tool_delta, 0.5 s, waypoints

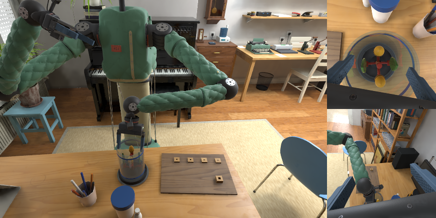R -297 155 708, 89 37 -25, -9 -39 -92, 110. L -152 642 638, -7 92 -40, -99 -1 15, 104. Camera 840, 1 55 84, 100 -2 0

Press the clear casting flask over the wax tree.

R501499499500500500500 L491500517500500500506
